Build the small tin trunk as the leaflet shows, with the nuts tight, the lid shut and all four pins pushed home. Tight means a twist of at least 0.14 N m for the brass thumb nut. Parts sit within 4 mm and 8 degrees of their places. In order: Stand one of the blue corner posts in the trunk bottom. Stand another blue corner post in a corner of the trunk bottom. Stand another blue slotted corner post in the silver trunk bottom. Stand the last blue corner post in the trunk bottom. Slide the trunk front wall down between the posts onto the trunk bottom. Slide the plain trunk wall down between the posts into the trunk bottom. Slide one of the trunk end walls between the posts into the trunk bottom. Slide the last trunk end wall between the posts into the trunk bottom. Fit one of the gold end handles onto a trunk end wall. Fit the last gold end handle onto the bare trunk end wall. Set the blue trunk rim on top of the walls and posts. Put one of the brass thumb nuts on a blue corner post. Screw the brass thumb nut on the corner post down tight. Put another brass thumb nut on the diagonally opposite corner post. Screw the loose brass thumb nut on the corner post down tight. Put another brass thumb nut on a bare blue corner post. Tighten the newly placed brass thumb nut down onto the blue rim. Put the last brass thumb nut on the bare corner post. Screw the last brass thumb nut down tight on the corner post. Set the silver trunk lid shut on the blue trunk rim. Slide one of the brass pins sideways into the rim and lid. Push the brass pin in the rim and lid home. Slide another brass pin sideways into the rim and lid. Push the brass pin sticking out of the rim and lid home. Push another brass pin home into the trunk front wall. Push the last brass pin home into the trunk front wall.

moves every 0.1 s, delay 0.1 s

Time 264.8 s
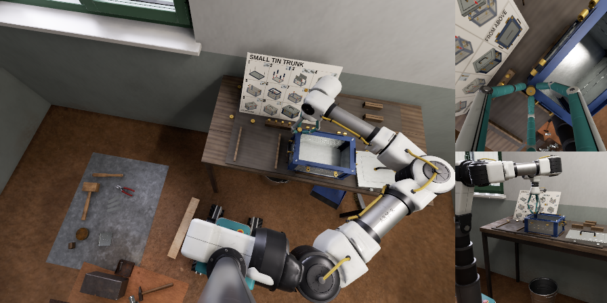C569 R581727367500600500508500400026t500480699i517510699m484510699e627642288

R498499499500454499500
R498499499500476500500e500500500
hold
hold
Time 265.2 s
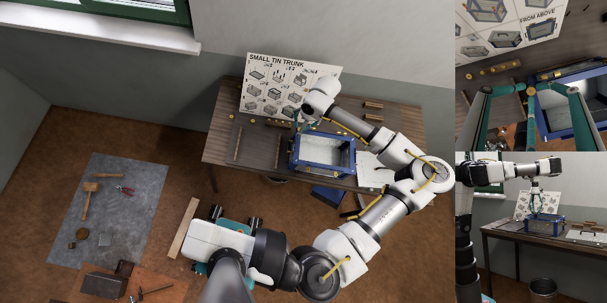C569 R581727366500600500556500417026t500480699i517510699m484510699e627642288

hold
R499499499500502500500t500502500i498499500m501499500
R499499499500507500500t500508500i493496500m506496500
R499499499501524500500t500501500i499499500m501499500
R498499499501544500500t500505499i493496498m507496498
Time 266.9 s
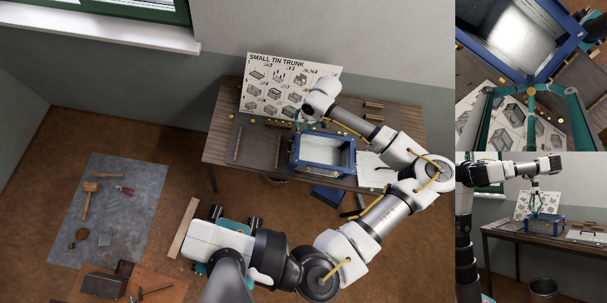C569 R581727366500600501401500514016t500486698i513507699m488508699e627639288

R499498498500570500500e499494500
R498498498500569500500t500508498i487493496m511492496
R498498499500569500500t500509497i486492494m513491494
R498498499500569500500t500510497i484491494m514491494e500497499
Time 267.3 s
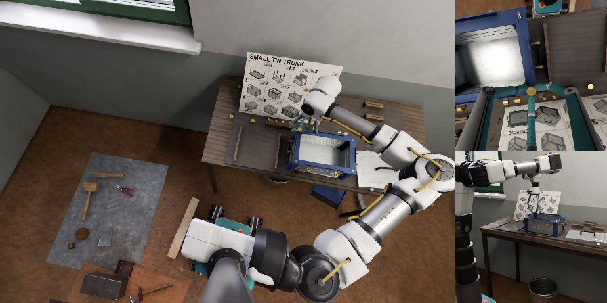C569 R581726366500600500444500583016t500486698i513507699m488508699e626637288

R498498499500570500500m515491494
R498498499500570500500t500510496
R498498499501570500500e500496499
R498498499501569500500i484492493
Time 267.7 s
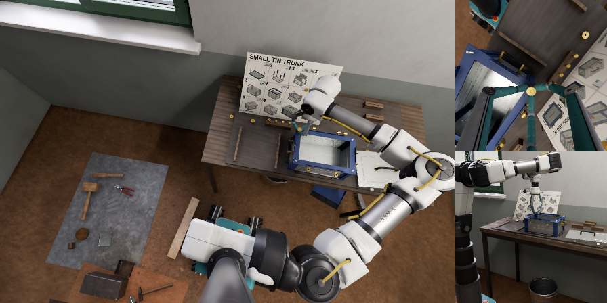C569 R581727366500600500523500597015t500486698i512507699m488507698e626636288

R498498499501569500500
R498498499500569500500e500497499
R499498499500570500500
R499497500500570500500
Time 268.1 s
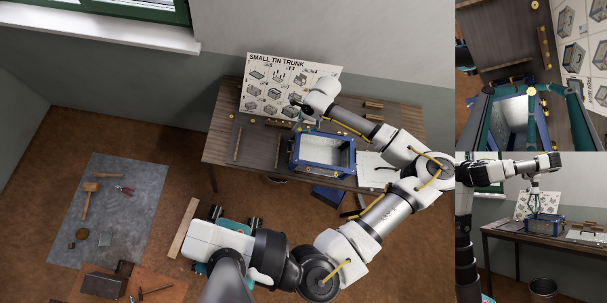C569 R580727366500600500588500548015t500486698i512507698m489507698e625635288

R499497500501570500500e500497499
R499497499501566500500
R499497499501546500500
R498497499500524500500
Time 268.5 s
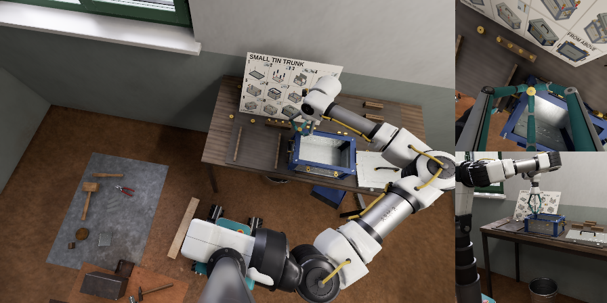C569 R580727366500600500595500468015t500486698i512507698m489507698e625634288

hold
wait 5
R499496499
hold
hold
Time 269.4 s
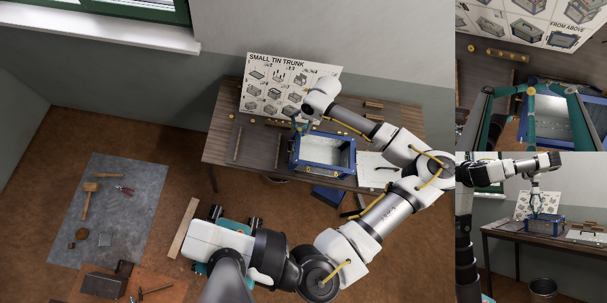C569 R580727366500600500586500449015t500486698i512507698m489507698e625633288

R498496499500498500500t500505498i491496497m507496497
R498496499500493500500t500501500i500500501m501500500e500497499
R498496499500476500500t500499500i501500500m499501500e500499500
R499497499500456500500t500498500i501500499m499501500e501501499
R499499499500441500500
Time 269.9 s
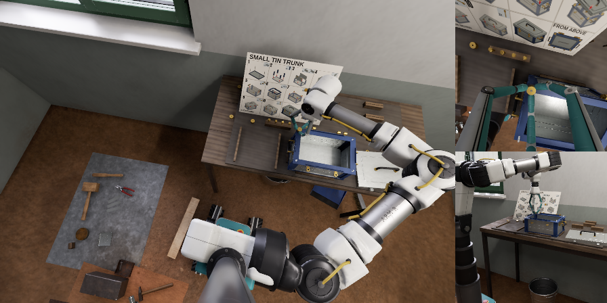C569 R580726366500600500590500457018t500485698i514508700m487508699e625633288

R499500499500434500500
R499500499500431500500t500501500e502506499
R498499499500430500500t500501500
R498499499500430500500
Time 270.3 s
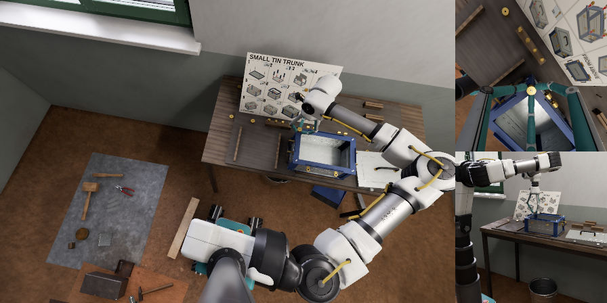C569 R581726366500600500595500530020t500484698i515508698m487508699e626635288

R498499499500431500500e501505500
R499499499500431499500
R499499500500430499500
R498499499500430500500e501505500
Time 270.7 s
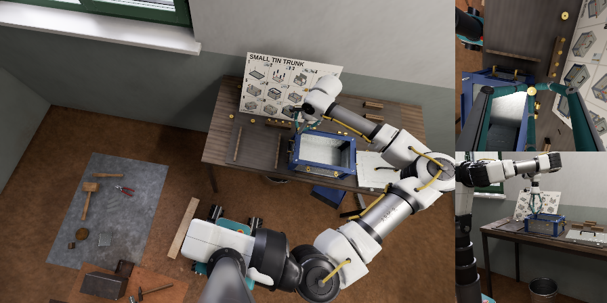C569 R580726366500600500542500591020t500484698i515508698m486508699e626636288

R499499499500430500500
R499499499500431500500m501499499
R498499499500431500500e501505500
R498499499500431500500
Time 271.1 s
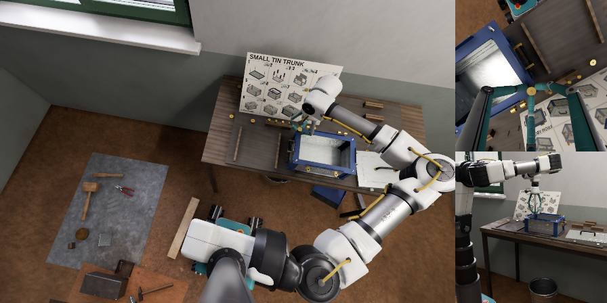C569 R581726366500600500460500592020t500484698i515508698m486508699e626637288

R498498500500430500500m502500499e500500500
R498498499500430499500
R499499499500430499500m503500500
R498499499500430499500
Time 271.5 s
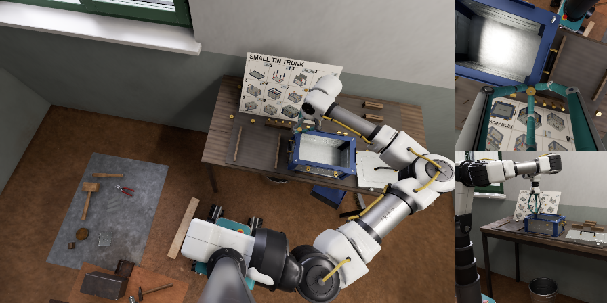C569 R580726367500600500405500532020t500484698i515507698m485508698e626638288

R499499499500431500500m501500500e502505498
R499499499500431500500
R499498499500431500500e501502499
R498498499500430500500
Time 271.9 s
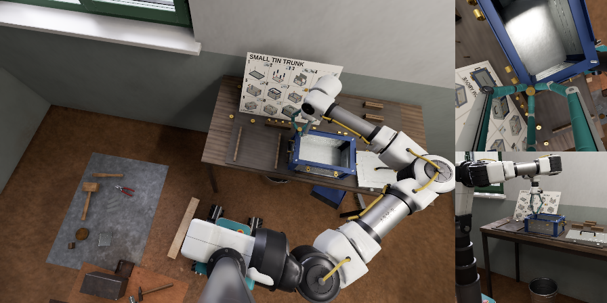C569 R580726366500600500413500451020t500484698i515507698m486509698e626640288

R498498500500430500500e500501500
R498499499500430500500
R499499499501430500500t500502499
R499498499501431500500e502503498
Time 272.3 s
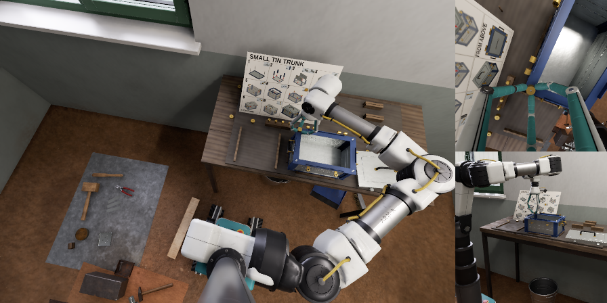C569 R580726366500600500478500402019t500484698i515508698m487508698e626640288

R499499499500434500500
R498498499500454499500
R498500499500476499500m500499500
R499499499
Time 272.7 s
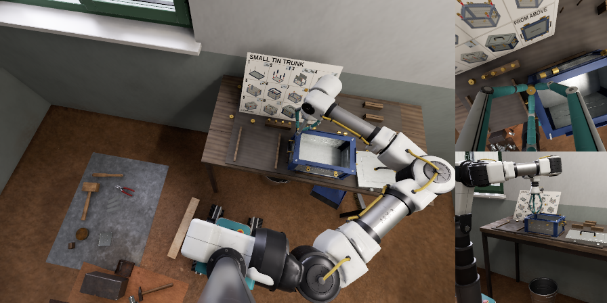C569 R580726367500600500552500414019t500484698i515508698m487508698e627641288

hold
Rt500501500
hold
hold
R499500499
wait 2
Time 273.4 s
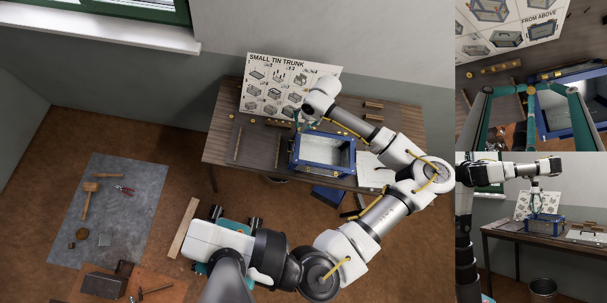C569 R581726366500600500557500418019t500484698i515508698m487508698e627642288

R499500499500501500500t500496501i498499501m502499501
R499499500500506500500
R499499500500524500500t500497501i497499501e500500500
R499499500500543500500i499500500m500499500
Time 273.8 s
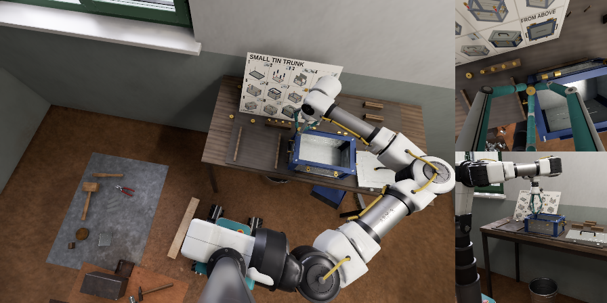C569 R581727366500600500555500417020t500481699i514507699m488507699e627642288

R499499500500557500500t500508498i490495496m510494496e500497499
R498499500500563500500t500516495i480489491m520487491
R498498500500566500500t500520492i474486487m526483487
R498498500500567500500t500518493i475487488e500499500
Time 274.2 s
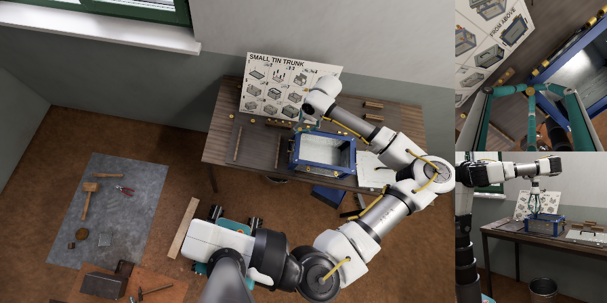C569 R581726366500600500500500400016t500484698i511505698m489509699e627640288

R498498500501567500500m523480488
R498497500501566500500i475490489m518478489e501496498
R498498500500560500500i475492489m515477490
R499497500500554500500t500515495i477494491m512477491
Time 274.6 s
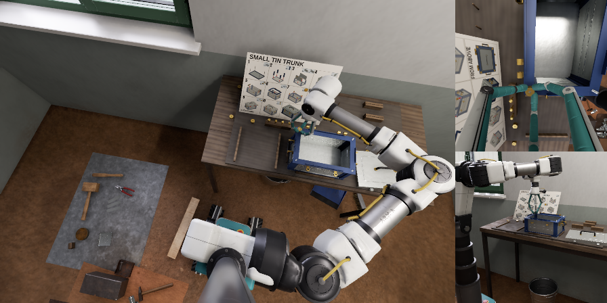C569 R581727366500600500428500431012t500485697i511502698m496511697e627641288

R499498501500549500500t500517494i475493490m514475490e499498501
R499497501500547499500m514474489
R500497501500547499500
R500498501500547500500i475493489m514473489
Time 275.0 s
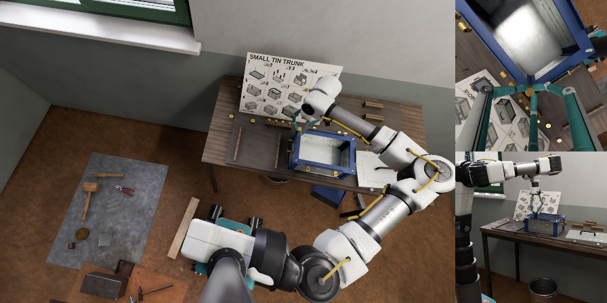C569 R580727366500600500401500486012t500485697i510503698m494511698e626639288

R501498500500547500500e501497498
R501498500500547500500m514472489
R501498500500547499500
R501498500500547499500i476493490m515470488
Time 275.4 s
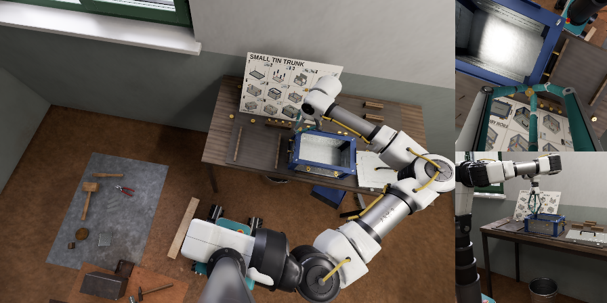C569 R580727366499600500409500541012t500485697i509504698m493511698e627639288

R502498499500547499500e501498498
R502498499500547500500
R502498498500548500500i476494490m514469488
R502498498500548500500e500496499
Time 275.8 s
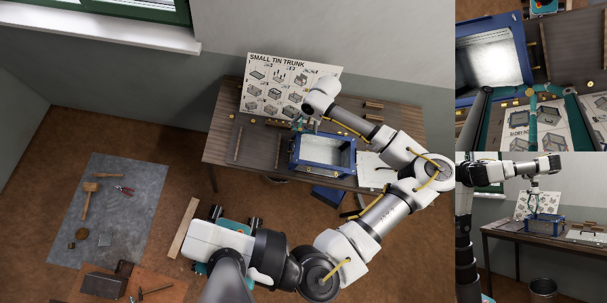C569 R581727367500600500445500583012t500485697i509504698m493510698e627638288

R502498497500547500500
R502498497500547499500i476495490m514468487
R502498497499547499500
R502498497499547500500
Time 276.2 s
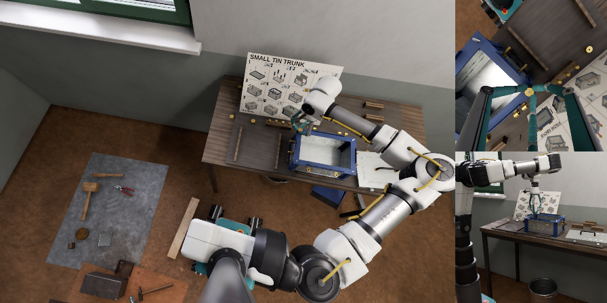C569 R581727367500600501498499600012t500485697i509504698m492510698e627637287

R502498497499547500500e500497499
R501498496500547500500
R501498496500548499500
R500498496500548500500
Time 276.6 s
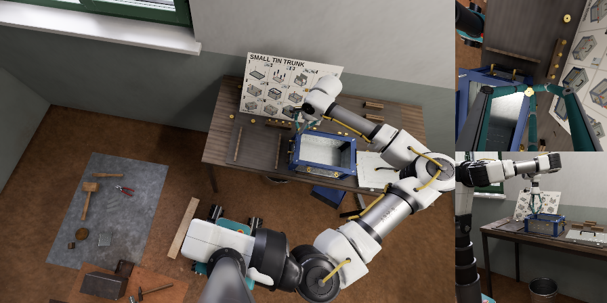C569 R581727367500600500552500585012t500485697i509504698m492509698e627636287

R500498496499547500500e500497499
R499498496499545500500e499495500
R499498496499537500500
R498499496500527500500i476498490
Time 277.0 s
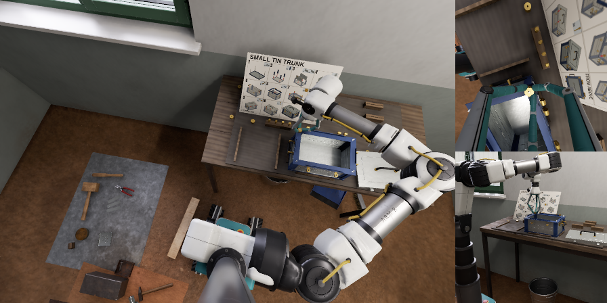C569 R581727367500600500589500545012t500484698i509503698m493510698e626635288

R498499496500519500500
R498499496500516500500
R498498496499516500500
R498498499500497500500t501518494i475499491
